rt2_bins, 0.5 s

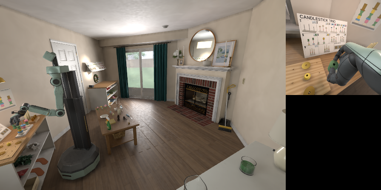R 392 -381 182, 32 -5 -94, -16 -99 0, 16, tips 22 32 129, 24 79 130, 8 54 76, -13 51 67. Base. Camera 1353 1292 853, -94 -16 -29, -15 99 -4

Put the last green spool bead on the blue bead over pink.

0 60 73 154 129 127 117 253 128 128 128 128 128 128 128 128 128 128 128 128 128 128 128
